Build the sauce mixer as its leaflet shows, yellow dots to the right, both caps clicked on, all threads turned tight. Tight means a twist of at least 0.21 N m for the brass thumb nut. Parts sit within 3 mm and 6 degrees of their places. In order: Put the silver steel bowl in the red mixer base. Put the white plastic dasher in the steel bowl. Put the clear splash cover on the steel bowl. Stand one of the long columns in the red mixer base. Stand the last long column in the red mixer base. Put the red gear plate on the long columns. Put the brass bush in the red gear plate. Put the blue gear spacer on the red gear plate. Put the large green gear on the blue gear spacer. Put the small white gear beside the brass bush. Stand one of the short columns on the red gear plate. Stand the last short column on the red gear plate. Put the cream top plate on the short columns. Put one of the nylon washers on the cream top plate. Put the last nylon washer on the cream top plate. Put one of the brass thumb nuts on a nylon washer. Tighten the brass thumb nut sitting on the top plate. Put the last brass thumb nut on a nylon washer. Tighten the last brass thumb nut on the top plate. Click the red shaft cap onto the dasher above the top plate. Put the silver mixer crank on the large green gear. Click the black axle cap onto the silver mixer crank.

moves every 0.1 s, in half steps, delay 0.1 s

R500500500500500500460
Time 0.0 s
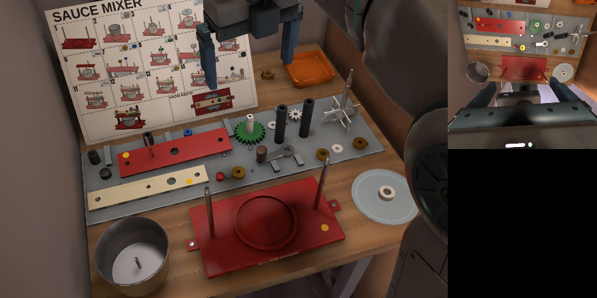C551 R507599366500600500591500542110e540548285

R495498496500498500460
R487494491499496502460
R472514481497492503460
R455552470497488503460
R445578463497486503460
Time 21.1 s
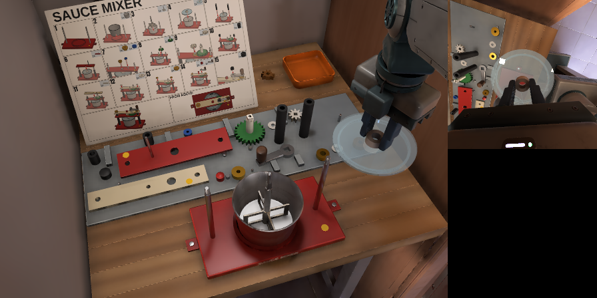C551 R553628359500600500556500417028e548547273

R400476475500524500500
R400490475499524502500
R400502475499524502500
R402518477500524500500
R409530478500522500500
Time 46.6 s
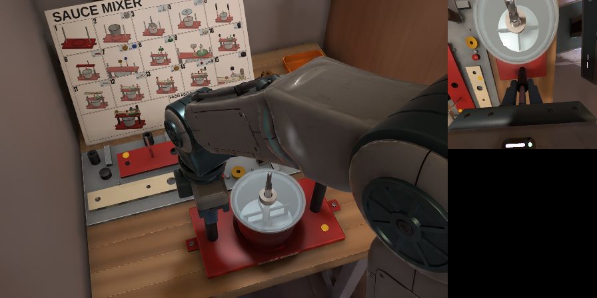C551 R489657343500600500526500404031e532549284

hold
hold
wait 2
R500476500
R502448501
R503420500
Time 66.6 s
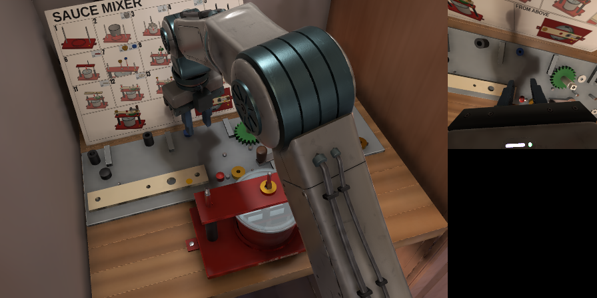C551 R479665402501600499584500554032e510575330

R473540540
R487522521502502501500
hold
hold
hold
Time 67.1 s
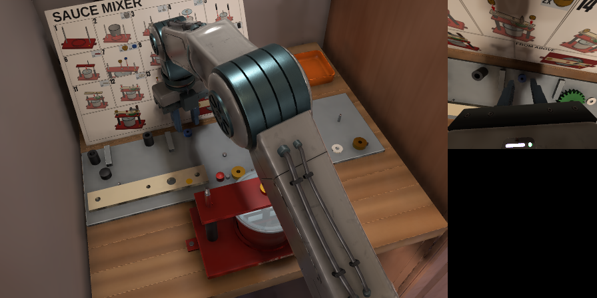C551 R474673410500600500586500551032e507582335

R500518500
R500534500
R499534502
R500524500
hold
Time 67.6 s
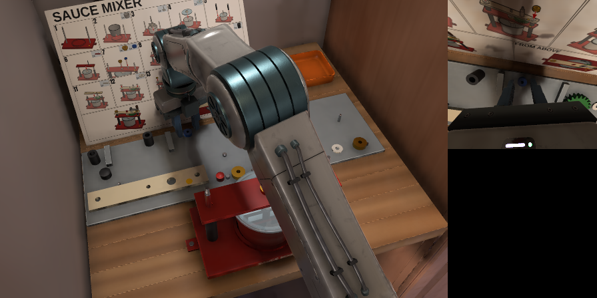C551 R474678410500600500586500551032e507584336

R500504500
R500500500
R500500500500500500497
hold
R500498500500500500497
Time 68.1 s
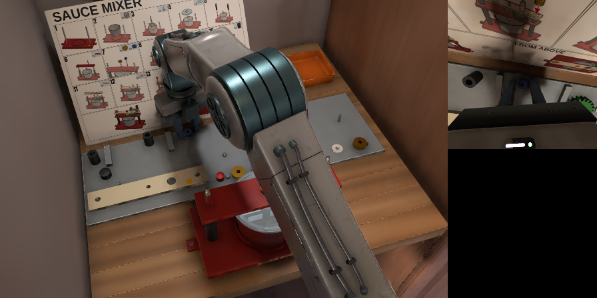C551 R474679410500600500586500551029e506584337

hold
R500500500500500500497
hold
R500500500500500500497
hold
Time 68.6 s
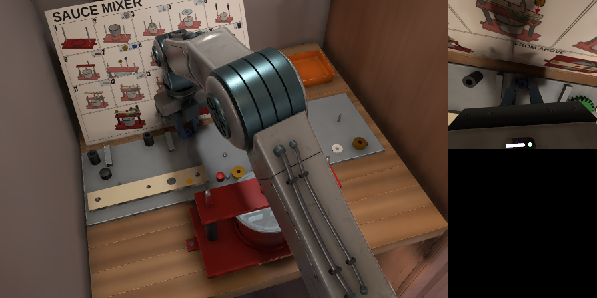C551 R474679410500600500586500551020e506584337

R501500498500500500497
hold
hold
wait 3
R503474497500500500491
R512450489500500500491
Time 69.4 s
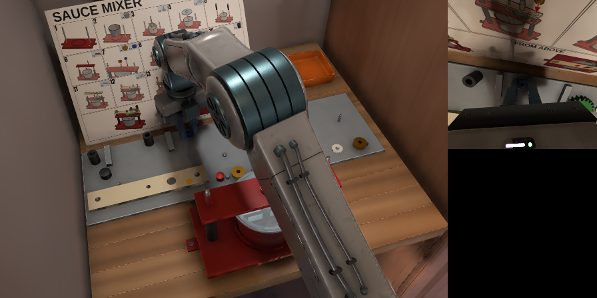C551 R474679409500600500586500551019e507583336

R533434468500500500491
R551432446
R560430436
R564432434
R564436434
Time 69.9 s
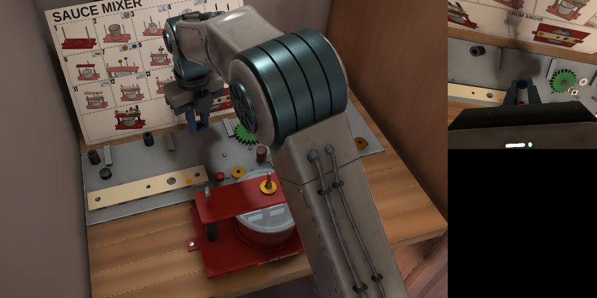C551 R484663399500600501586500551018e515569325

R564436434
R566436432
R566436432
R566436432
R566438432
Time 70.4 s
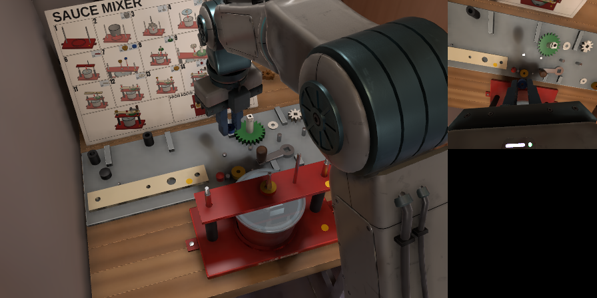C551 R501646381500600501586500551018e528554304

R567438431
R567438431
R567440431
R564446434
R552460445
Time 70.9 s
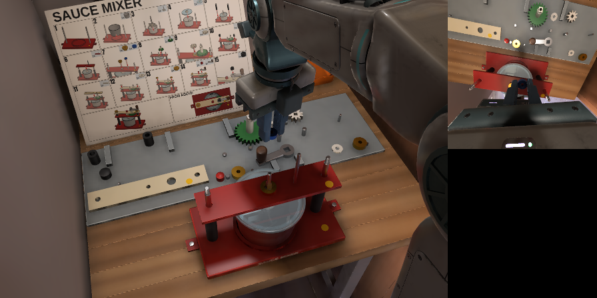C551 R520628360500600500586500551018e545547276

R538474459
R520488480
hold
R502500501
hold
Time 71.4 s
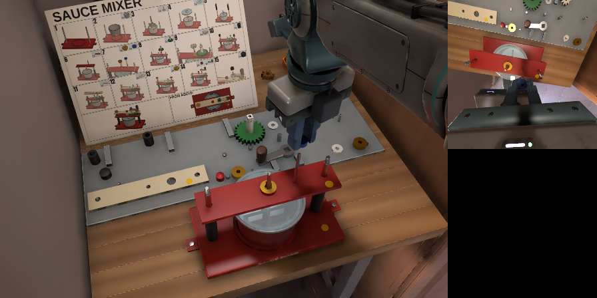C551 R526623353500600500586500551018e548547270

R500502500
R500516500
R500530500
R500530500
R502524501
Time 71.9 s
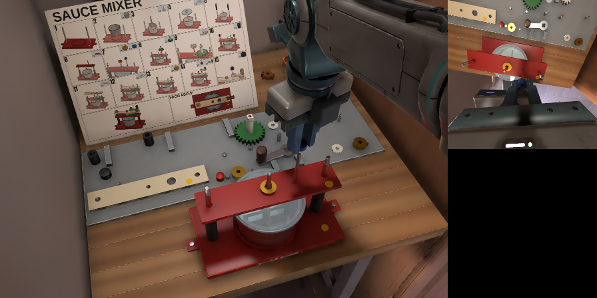C551 R526627353500600500586500551018e548547271

R500520500
R500516500
R500510500
hold
hold
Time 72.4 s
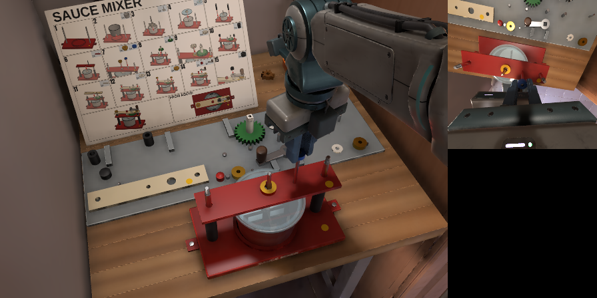C551 R527631353500600500586500551018e547547272

hold
R500522500
R500546500
R500562500
R500564500
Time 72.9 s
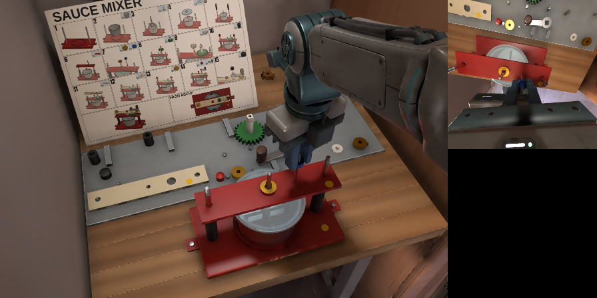C551 R527640353500600500586500551018e546547275

R500554500
R500540500
R500526500
R500516500
hold
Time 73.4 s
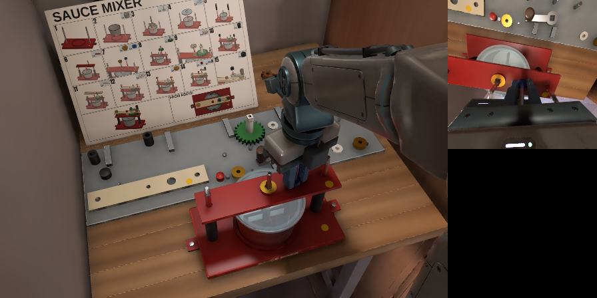C551 R526650353500600500586500551018e544547279

hold
R500502500500500500510
hold
hold
hold
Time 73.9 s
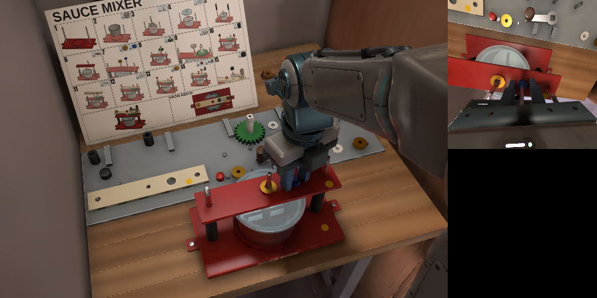C551 R527650353500600500586500551028e544547279

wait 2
R500476500
R500448500
R501420498
R500408503
R494418519500498500500
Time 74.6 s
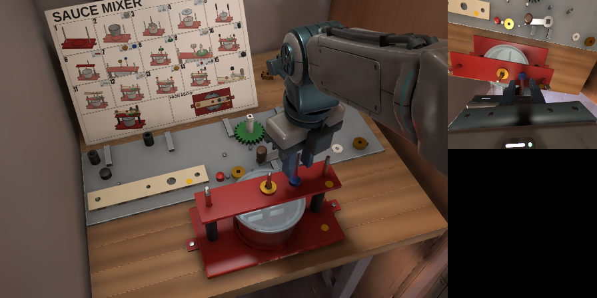C551 R527635353500600500586500551028e547547273

R486444541498494499500
R480490567498490499500
R474532586500488500506
R473552590500488500500
R472556589500488500500
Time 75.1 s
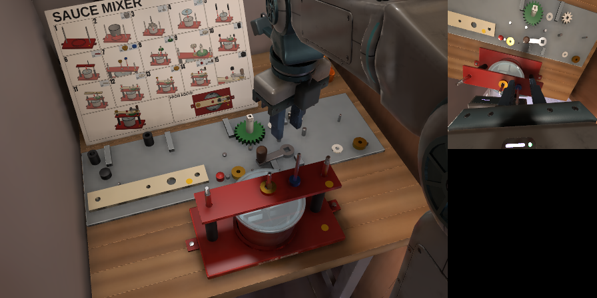C551 R521633371500600499581500558034e539549289

R473558587502488501500
R473560587502488501500
R474560586503488500500
R473562584503490500500e459544586
R474564583502490501500
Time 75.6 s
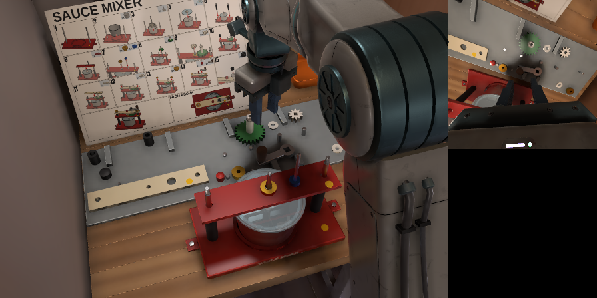C551 R514649394501600500575500567034e528558314

R475562579500490500500
R482554561500492500500
R488540539502494501500
R493522518
hold
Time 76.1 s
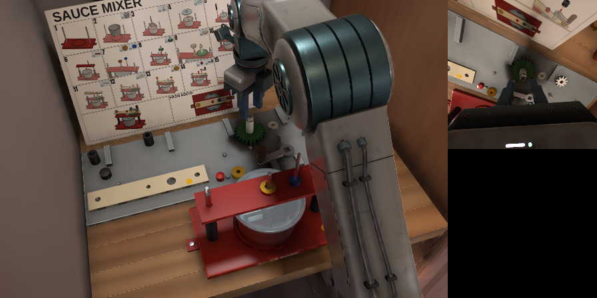C551 R510661408500600499570500571034e524568328

hold
hold
R502528501
R502554501
R499554502
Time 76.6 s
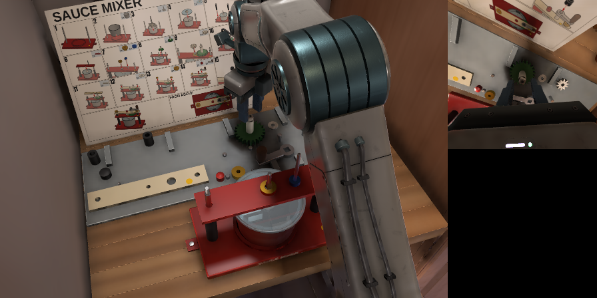C551 R510667408500600500570500571034e523570330

R500538500
R500518500
R500506500
hold
R501500498501500498466
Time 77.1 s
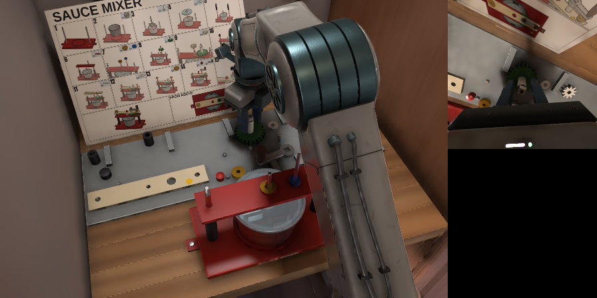C551 R510672408500600500570500571034e523572332

hold
R500500500
hold
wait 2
R500472500
R501444496
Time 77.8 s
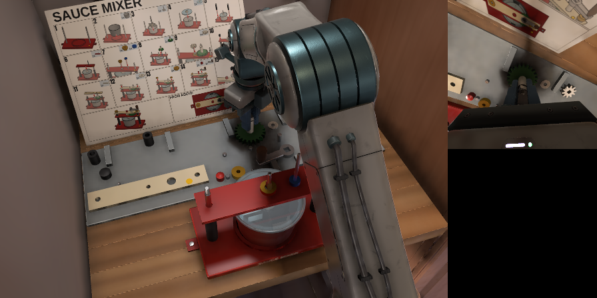C551 R510672408501600500570499571016e523571331

R509422471
R517414446
R523410430
R524412426499502502500
R522416424
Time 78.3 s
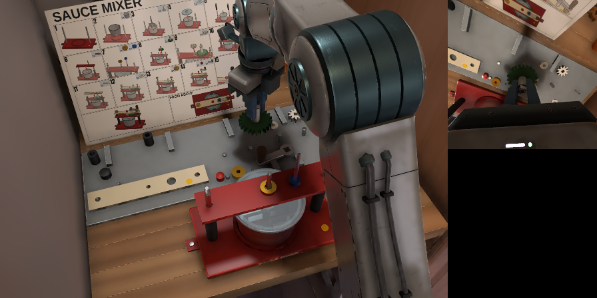C551 R513652399501600501570499571016e527561318

R524418423498502499500
R525420421498502499500
R526422420498502499500
R526424417498502499500
R524426416
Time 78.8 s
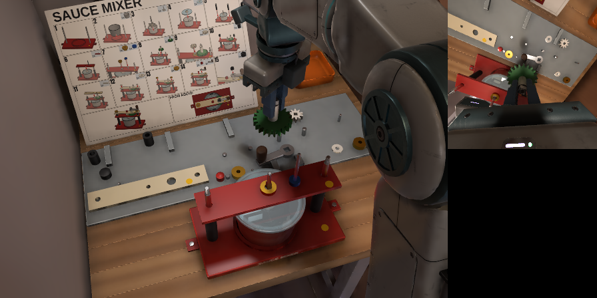C551 R520629375501600501572499570016e539548289

R527434413497502500500
R527448413497504500500
R521480432
R514512456
R506518481
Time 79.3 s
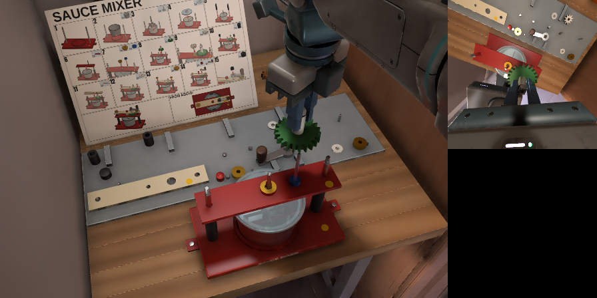C551 R526617354500600500573500568016e548547270

R501506496500500500500
hold
hold
R500512500500502500500
R500524500
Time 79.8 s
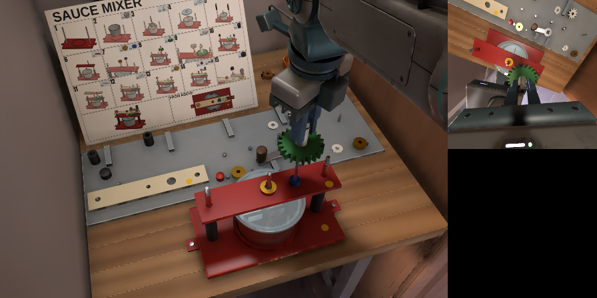C551 R527619353500600500573500568016e548547269

R500526500500502500500
R502518501
R502508501
R500502500
hold
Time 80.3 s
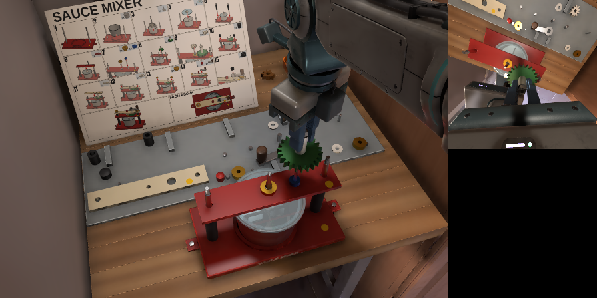C551 R527624353500600500574500567016e548547270

hold
R501522498
R500544500
R500556500
R500556500
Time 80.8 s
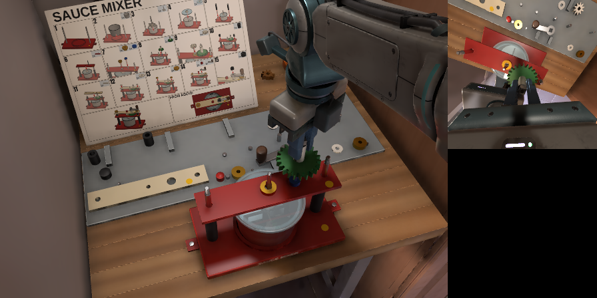C551 R527632353500600500574500567016e547547272

R500546500
R500534500
R500522500
R500514500
R500508500
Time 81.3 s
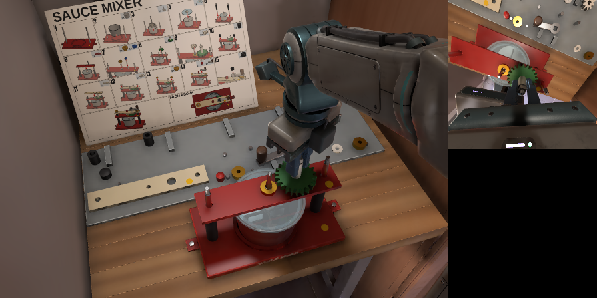C551 R527640353500600500574500567016e546547275

hold
hold
R502500501500500500510
hold
hold
hold
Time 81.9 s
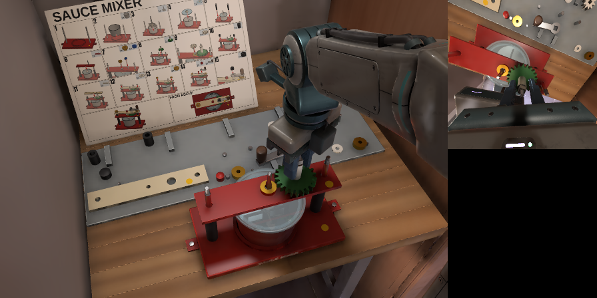C551 R527641353500600500574500567026e546547275

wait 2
R500472500
R499444502
R502428513500494500500
R506432534500484500500
R511476564500470500500
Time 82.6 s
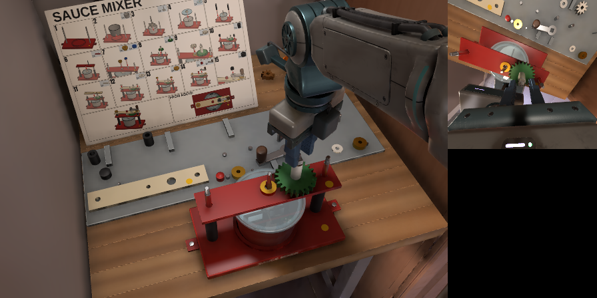C551 R527629355500600500572500570026e546547273

R514524588500458500520
R515554600498454499500
R514562598500454500500
R516564595500456500500
R515566594503456500500
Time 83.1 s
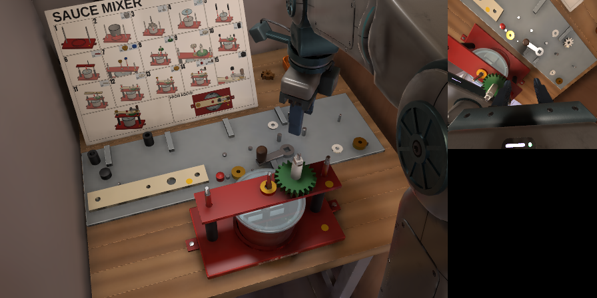C551 R531637379500600499540500592046e537551299

R515568594503456500500
R514568591502458501500
R514570591502458501500
R513572590502458501500
R513574587503460500500
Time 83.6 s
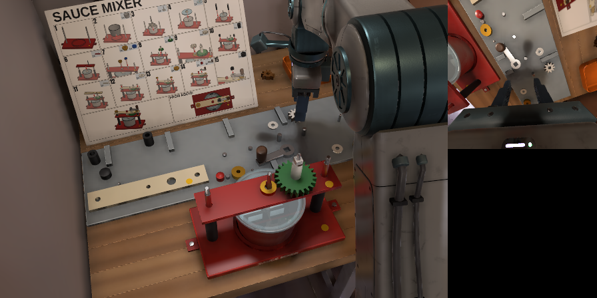C551 R535655404500600500501500600046e535564325

R514572583501462498500
R511562564500470500500
R508548543502480501500
R503524521503490500500
R499506507503496500500
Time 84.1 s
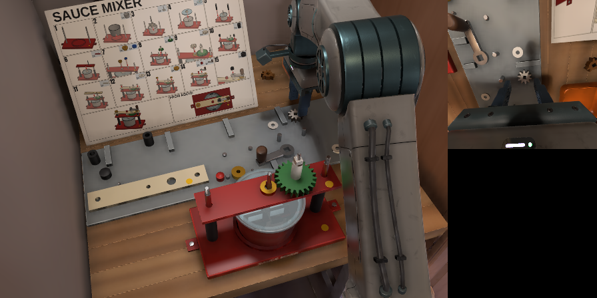C551 R538671420500600500474501597046e537576340

hold
hold
R500522500
R498542499
R498542499e492516512
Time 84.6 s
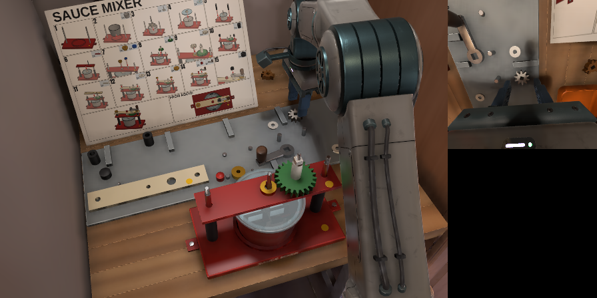C551 R538674421501600500473500596046e537578342

R500526500e494510508
R500512500e496506505
hold
R501500498
R498500499500500500497
